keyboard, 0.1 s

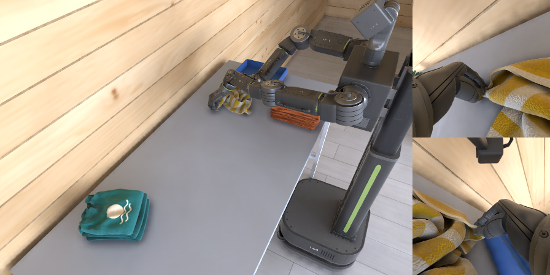R 126 933 1419, -24 87 44, -41 -50 76, 0, tips 13 30 106, 19 42 105, 3 42 106, -11 38 102, -23 40 92. L 2 968 1274, 1 100 1, 99 -1 13, 0, tips 10 -39 101, 17 -47 105, 3 -50 106, -11 -43 103, -24 -43 92. Base. Camera 981, -3 68 73, 100 5 0

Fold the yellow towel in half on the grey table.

L> middle 0 1 0
